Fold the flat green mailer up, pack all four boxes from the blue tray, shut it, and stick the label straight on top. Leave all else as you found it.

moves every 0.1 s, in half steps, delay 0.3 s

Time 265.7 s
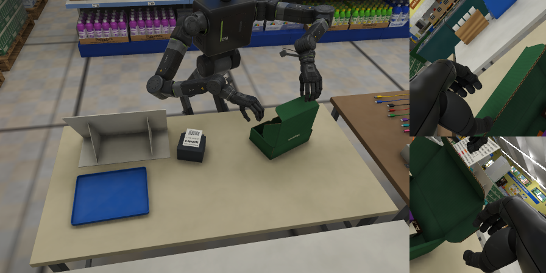C545 R559714492540587470584453474040t515520625i521575625m504574625r488575621l472577609e450709537 L615695508506597476493525597048t515485625i521422625m504422625r487421621l473419609e650651613

hold
hold
R497488484504498502500 L523494509498504501500
R500476463510496505500 L548490517496510501500
R528470447518494508500 L577488526493518504500
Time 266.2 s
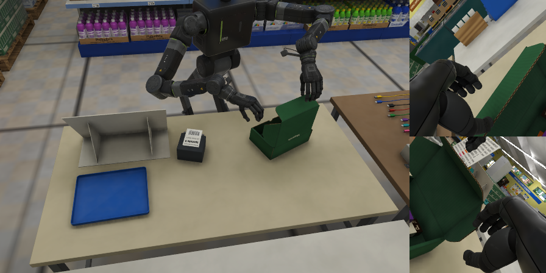C545 R559714492540587470584452475040t515520625i521575625m504574625r488575621l473577609e450709537 L615695508506597476493525597049t515485625i521422625m504422625r487421621l473419609e650651613

R564476443522492510500 L594494533491524505500
R586490453522492510500 L598520537490526506500
R586506468516492510500 L585550538490524506500
R552508487 L553580528491518502500e511544535
R516502497503500500500 L527588516494510500500
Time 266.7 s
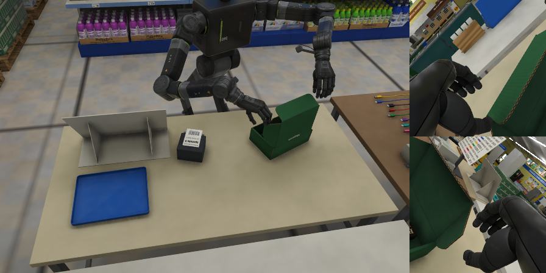C545 R569710480535593486589463474040t515520625i521575625m504574625r488575621l473577609e467702525 L633695515498595470508530595049t515485625i521422625m504422625r487421621l473419609e656655628

L504558507
L497520503
hold
hold
hold
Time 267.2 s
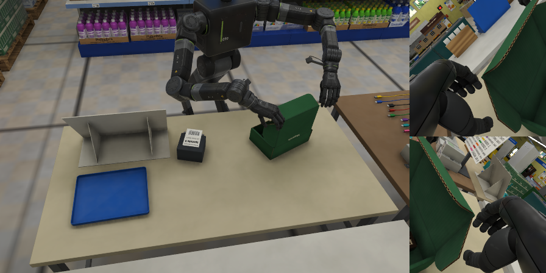C545 R576711478533594491590466474040t515520625i521575625m504574625r488575621l473577609e475701524 L641711519494594466516535592049t515485625i521422625m504422625r487421621l473419609e658663634

hold
R513516497501502507500 L494516487507498499500
R530532495503502513500 L488532474512496498500
R542528509 L471526469510496499500
R543508526 L457508474504498499500
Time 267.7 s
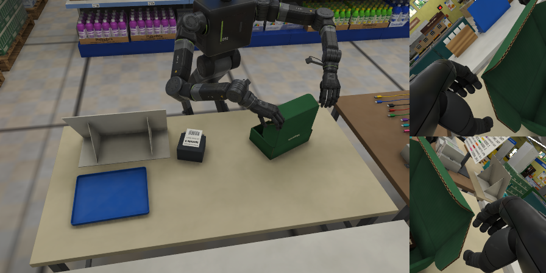C545 R577713478531595491591467473040t515520625i521575625m504574625r488575621l473577609e476701523 L641713518495594468515533593049t515485625i521422625m504422625r487421621l473419609e657663632

R538500536 L452498481
R529498533 L455500491t501500500
R512504532498498491500 L467504505490502501500
R497508534496496483500 L473510518481506503500t503497500e508518525
R486512533495494478500t503504499 L479512528478508505500e511524538
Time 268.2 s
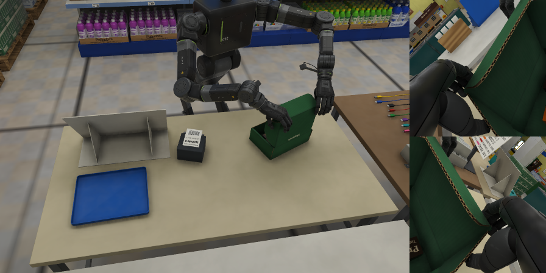C545 R587717483527596491592472472042t513517625i521575625m504574625r488575621l473577609e484702524 L632717511496596472514528595051t513487624i521422625m504422625r487421621l473419609e655664623

R482514531493492477500t504504499 L481512530477510507500t504496500
R482518528492490478500 L483516530477508504500
R482520528487490479500t505504500i500499500 L483518530476508500500
R484520527486492480500 L484518527476508497500t504497500
R484522527484494482500t502503500i500498500m500499500r500495500l500496500 L484520527476506494500
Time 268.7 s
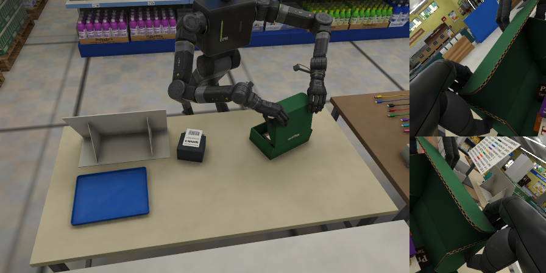C545 R584719490544589489587455480041t513519624i521575625m504574625r488575621l473577609e474710530 L626720517491589456519545587049t514486624i521422625m504421625r487421621l473419609e657671632

R485524526483494483500t501506499i500496499m500498499r500494500l500494500 L487522524476506494500t504498500
R487526524483492483500t500507499i500495499 L488524523476506494500
R485528523484490482500t500505500i500497500 L488524523476508494500
R486528520486490483500t500503500 L490526522478510495500
R483530514487488485500t500501500i501498500 L494528518479512497500
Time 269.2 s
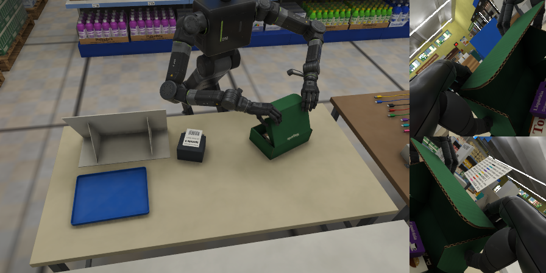C545 R581724496559578480579439493037t514521623i521574625m504572625r488570621l473572609e464715537 L623724522492579439528561574048t515485624i521422625m504421625r487421621l473419609e654687643

R484532509488484486500t500499500i501499500m500501501 L497528518479516497500
R484532506488480486500 L501528517482520497500t502499500
R487528506490476488500t500499501 L503526516485522495500
R487528503489474491500i500498500 L503526513488526495500t501500500
R488528502489474493500t501500500i500498500 L502528509489528493500
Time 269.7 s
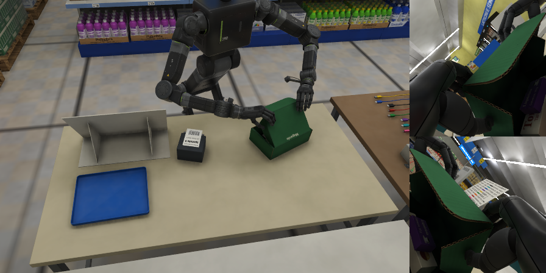C545 R577731500571567480570429510040t514520624i521576626m504573625r488569621l473571609e460721544 L621731527486567427538572558048t517484624i521422625m504421625r487421621l473419609e653692648

R491528502489472493500 L501528507491528492500t499500500
R493522501490474495500 L502522506494524492500
R487502490493484498500 L515502508496516495500t498501500i501500500
R479480478 L529480509
R463456469m500501500r500506500l500506500 L544456518
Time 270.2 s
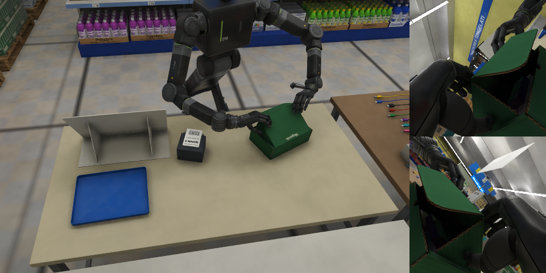C545 R575738501579561492560426532041t514518624i521577626m504573625r488569621l473571609e468725547 L621738530472561426555574540048t517484624i521421625m504421625r487421621l473419609e653689641

R450440466e467468473 L552438527
R447432469i499498499 L552432530
R456438477 L541438526
R476460487 L521462516
Ri500501500 L508484506
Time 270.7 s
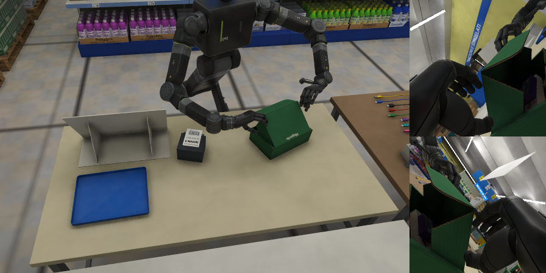C545 R566727493579561493559427534040t514519624i521574625m504574625r488575621l473577609e462719541 L632727535471561426556573538049t515485624i521421625m504421625r487421621l473419609e657681646

R498498501500498500500
hold
hold
R498498501
hold
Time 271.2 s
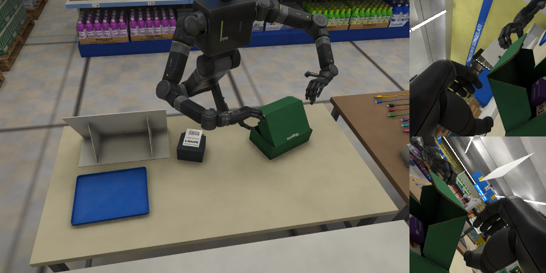C545 R563722491579561494559427534040t514519624i521574625m504574625r488575621l473577609e461717540 L635722537471561426556573538049t515485624i521421625m504421625r487421621l473419609e658678649

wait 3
L485482497511490501500t500506500i500495500m500494500r500494500l500497500
L472466495523478502500t500511500i500489500m500488500r500488500l500492500
L465456496527472504500t500515500i499485500m500484500r500484500l500488498
L468458496527472504500m500489500r500489500l500491498
L468460493528472502500i500494500l500494498
L468462490528472502500l499496499
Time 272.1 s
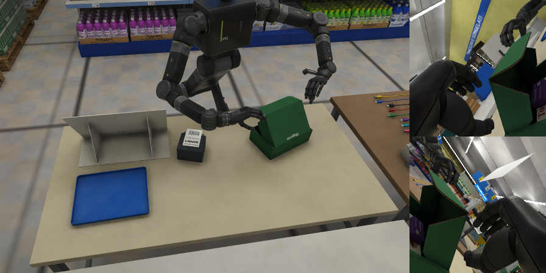C545 R563722491579561494559427535040t514519624i521574625m504574625r488575621l473577609e461717540 L632718536477568430551569551065t515493624i522413626m504413625r487412622l473412609e659672652

L467466489528474502500
L464470486529472504500
L464476486528472502500
L463482484528472502500
L462488483528472502500
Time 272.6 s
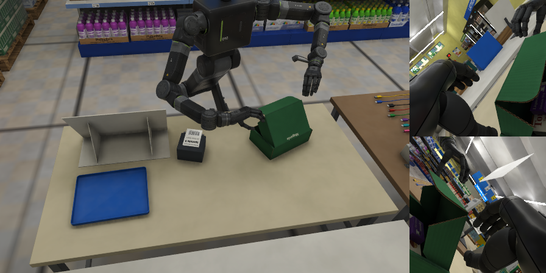C545 R563722491579561494559427534040t514519624i521574625m504574625r488575621l473577609e461717540 L624710534490583445532554577082t515502624i521404626m504405625r487404622l472405607e660656647

L459494480528472502500
L458498478528474502500
L459502477528474502500
L458502475528472502500
L458502475527472504500
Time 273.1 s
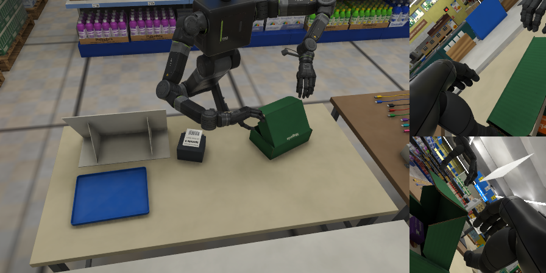C545 R563722491579561494559427534040t514519624i521574625m504574625r488575621l473577609e461717540 L614707529498594467508533594082t515502624i521404626m504405625r487404622l472405607e655643630

L459502474527472504500
L461504476528472502500
L459504474528472502500
L462502477527476504500
L476502487515484503500
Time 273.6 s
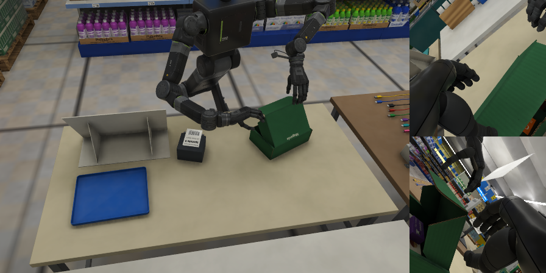C545 R563722491579561494559427534040t514519624i521574625m504574625r488575621l473577609e461717540 L604709523500600492483508598082t515502624i521404626m504405625r487404622l472405607e644635609

L492498499506494500500
L501498504
L503496503
L501502502t500496500i500502500m500503500r500503500l500503501
L498522504497500500500t500491500i500508500m500509500r500508500l500508502e499506496
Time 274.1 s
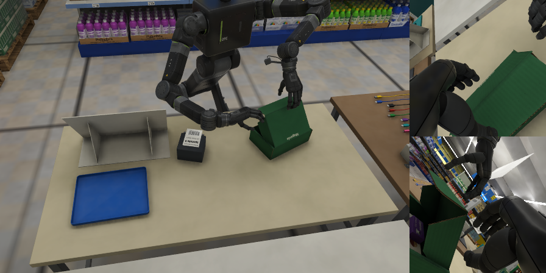C545 R562722491579561494559427534040t514519624i521574625m504574625r488575621l473577609e461717540 L598710520498600508469492595082t515502624i521404626m504405625r487404622l472405607e636634600

L497544508494500500500t500487500i500511500m500512500r500512500l500513502e499514493
L496556511494502500500t500487500i500511500m500512500r500512500l500503500e502530490
L495558512493502498500t500495500i500510500m500505500r500505500l500500499e506538492
L493554522481500493500t500497500i500505500m500505500r500505500l500501499e512540498
L488548532468500490500t499500500i499500500m500501500r500505500l500506500e517544504
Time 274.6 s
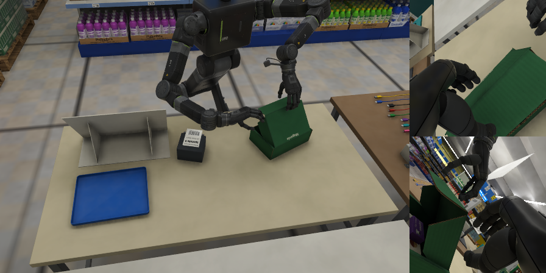C545 R562722491579561494559427534040t514519624i521574625m504574625r488575621l473577609e461717540 L597716520498600505469494595062t515491624i521414626m504415625r487414622l473417611e636637599

L489538528461500488500t500493500i500501500m500502500e515554503
Re500498500 L496528517458500488500t500492500i500503500m500502500r500503500e514558501
L499522508460500490500r500503500l500503500
L501520504461500488500t500493499i500504499m500503499r500504500l500503500
L503518500461500488500t500493499i500505499r500504500l500504500
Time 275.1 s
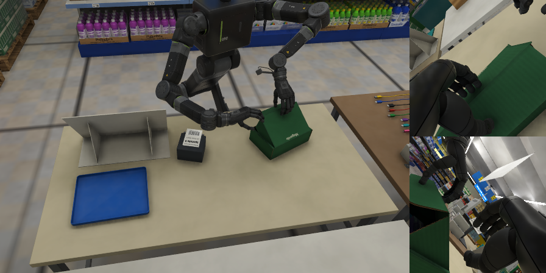C545 R562722491579561494559427534040t514519624i521574625m504574625r488575621l473577609e461717540 L595728524506598482470519594052t515486624i521419626m504420625r487422622l473421609e640649599

L503516500461500488500m500503500r500503500
L504516499461500488500t502494499i500504500r500502500l499503500e501574507
L504514499464498489500m500502500r500502500e499574508
L504510499476498494500t502495500i500503500m500502500r500502500l500502500
Lt501498500
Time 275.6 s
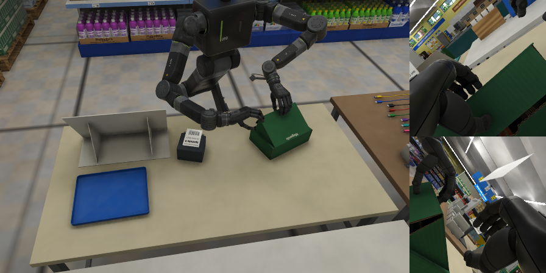C545 R563722491579561494559427534040t514519624i521574625m504574625r488575621l473577609e461717540 L595732524516585450474552581042t514481624i521424625m504425625r487427622l473425609e641665600

Lt501499500i499502500
Lt501500500
Lt501500500i499500500m500499500
L505498496497500500500t501501500
L505498493496500498500
L505498490496500498500i501500500
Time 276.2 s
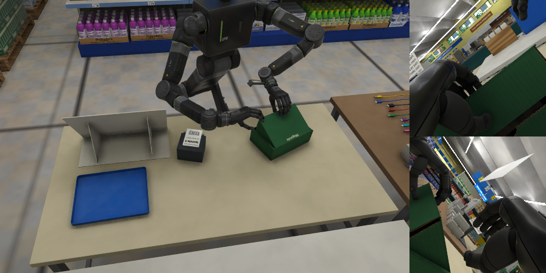C545 R563722491579561494559427534040t514519624i521574625m504574625r488575621l473577609e461717540 L596734523519577440476563574040t515480624i521425625m504427625r488430622l473428609e641671601

L503498492496500498500
L502498496t499500500
L500498500497500500500
hold
hold
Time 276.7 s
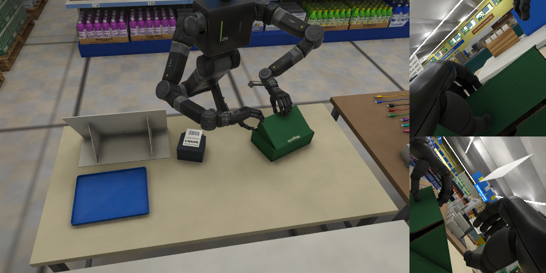C545 R563722491579561494559427534040t514519624i521574625m504574625r488575621l473577609e461717540 L597733521520575438477566572042t516482624i521424625m504426625r488430622l473428609e641672601

L505500496500502500500
L508500491
L510498487
L508498488498502501500
hold
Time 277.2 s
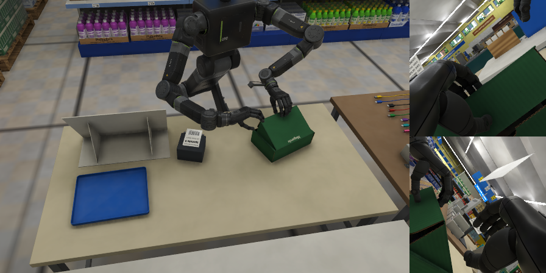C545 R563722491579561494559427534040t514519624i521574625m504574625r488575621l473577609e461717540 L597733520520575437478566572042t515482624i521425625m504426625r488430622l473428609e641672601

hold
L500500500499500498500
hold
hold
L500506503495500497500
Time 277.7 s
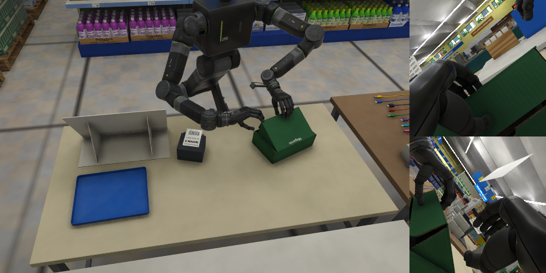C545 R563722491579561494559427534040t514519624i521574625m504574625r488575621l473577609e461717540 L598733518519575437478566572042t515482624i521425625m504426625r488430622l473428609e641672601

L498514504489500493500
L500520506486500493500e492544506
L500520506486500493500e498544513
L500518506488500495500e494538508
L498516504489500493500
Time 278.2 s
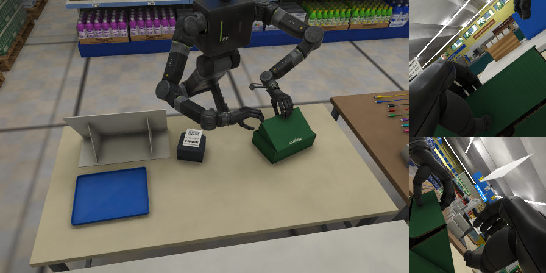C545 R563722491579561494559427534040t514519624i521574625m504574625r488575621l473577609e461717540 L598735518521571433480570569042t514482624i521424625m504425625r488430622l473428609e640677601

L500510503
hold
hold
hold
Le507526520
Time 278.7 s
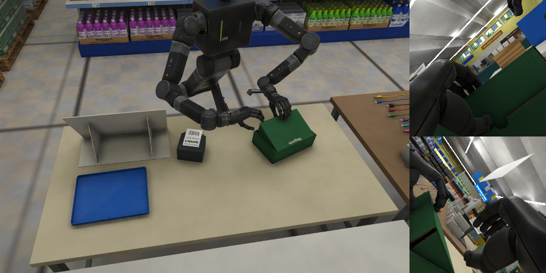C545 R563722491579561494559427534040t514519624i521574625m504574625r488575621l473577609e461717540 L597738519525565428484576563043t515482624i521424625m504425625r487430622l473428609e639683602

Le512550542
L501500502e510562552
Le504560551
Le499560551
Le494562552
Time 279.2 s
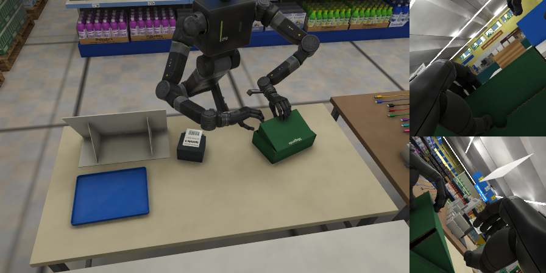C545 R563722491579561494559427534040t514519624i521574625m504574625r488575621l473577609e461717540 L597738519525565428483576563043t515483624i521424625m504425625r487430622l473428609e640691609

Le489560552
Le485560550
Le478558548
Le474556546
Le470554544
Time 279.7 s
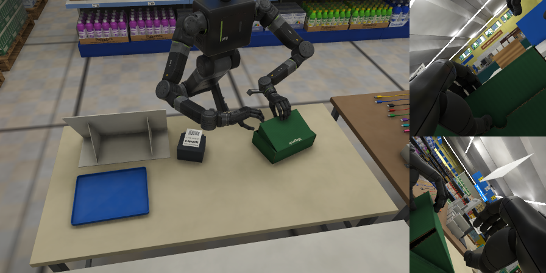C545 R563722491579561494559427535040t514519624i521574625m504574625r488575621l473577609e461717540 L597738519525565428483576563043t515483624i521424625m504425625r487429622l473428609e638706622

Le475540532
hold
hold
hold
L502498499509502508500
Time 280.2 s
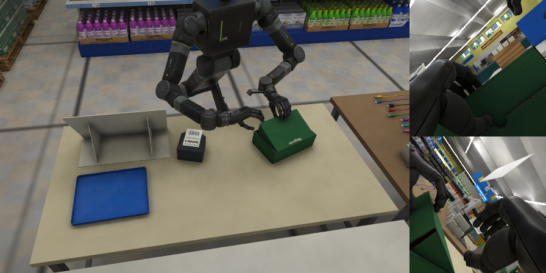C545 R562722491579561494559427535040t514519624i521574625m504574625r488575621l473577609e461717540 L597739519525565428483576563043t515483624i521424625m504425625r487429622l473428609e632717630

L500498494523504515500
L500498494533504517500
L500500497537502513500
L500502500538502510500e518462466
L500504500538502510500t500503500i500497500m500496500r500492500l500492500
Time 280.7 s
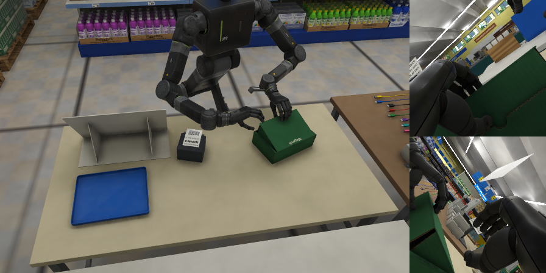C545 R563722492579561494559427535040t514519624i521574625m504574625r488575621l473577609e461717540 L597739519518576437479565573043t515483624i521424625m504425625r487429622l473428609e634713628

L500508503536500509500t500503501r500491500
L498508504529500507500m500496501r500493500
Li499498501
L500500503504500502500l500499500
hold
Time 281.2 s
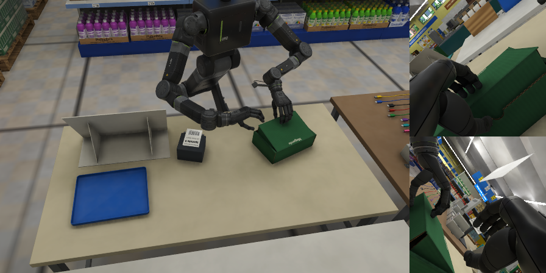C545 R563722491579561494559427534040t514519624i521574625m504574625r488575621l473577609e461717540 L597741520510593464475538589049t514485624i521421625m504421625r487421622l473420609e638705620

Li500501500m500501500
L500498503503500500500
L500500503507500502500m500502500
R492498499504512502500 L498506504517500504500i500502500
R480496496510526505500 L497512505526500506500m500503500
R472496492514534507500 L495514507529500507500i501502499m500504499
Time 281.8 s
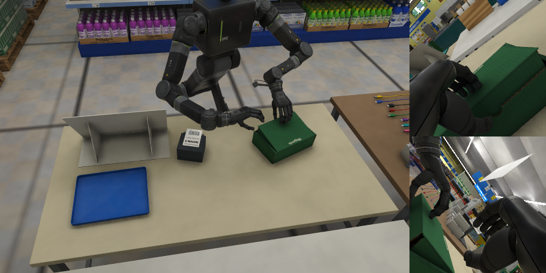C545 R563722491579561494559427534040t514519624i521574625m504574625r488575621l473577609e461717540 L597741520509594466475535590050t515485625i521420626m504419626r487421622l473419609e638704619

R472494492515536508500 L495516507528500508500
R474496491515536508500 L498520507524500506500
R475496490515536508500 L500522503517500504500m500503500
R477498491513536510500e441448493 L500518503
R479496491512534508500e442428478 L501514504504500502500i500499501
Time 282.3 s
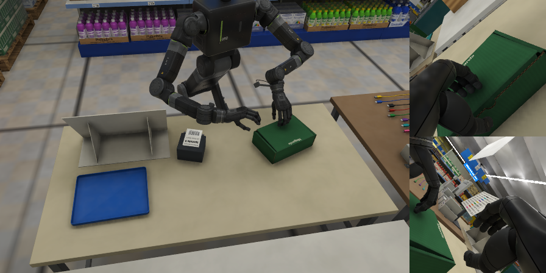C545 R557722489572566481569428511040t514519624i521574625m504574625r488575621l473577609e448714544 L595745522503599488473513595048t515485625i521423625m504421625r487421622l473419609e637701613

R479496491511530507500e451424473 L502506506i500498501
R484496493510524505500e470450486 L504488505m501501501
R489496496508520503500 L505468503i499498501
R490496498508518503500 L508450501
R486498496510524505500 L519442516500508500500i500501500m500499500e528466505
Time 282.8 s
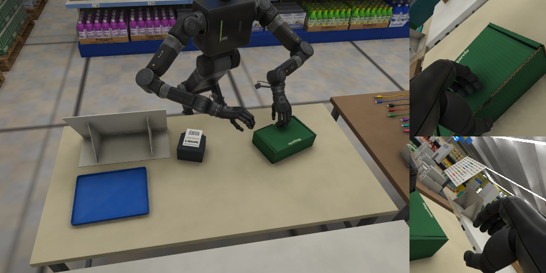C545 R550722485560574469573434482040t514519624i521574625m504574625r488575621l473577609e436699540 L595746522502600492473508596048t515485625i521422625m504422625r487421622l473419609e636701613

R479496491512532508500 L536432533503518500500
R476496487515536508500 L563438528506526500500
R476496487515538508500 L585458504506528500500
R476500487513538510500 L599476486504526502500
R474500485513538510500 L602482481504526502500
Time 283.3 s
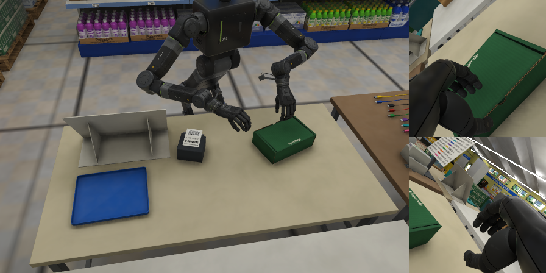C545 R546722483549580465569440460040t514519624i521574625m504574625r488575621l473577609e440713549 L601732526502600495481506598048t515485625i521422626m504422625r487421622l473419609e645691617

R474498485513538510500 L604482480504526502500
R476498487515536508500 L601482480503526500500
R464502483507532505500 L575486486502518499500
R444508474494526500500 L535492494502510499500
R419518467484522493500
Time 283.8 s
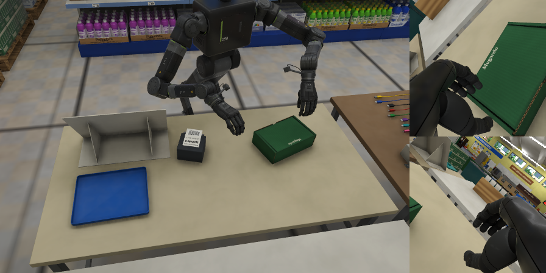C545 R538722479530588462555452432040t514519624i521574625m504574625r488575621l473577609e451723553 L626727523500600499505501600048t515485625i521422626m504422625r487421622l473419609e651683623

R402524460473518487500
R397530456469514485500 L497498503
R400532457467514483500
R426524469474510488500
R464512486
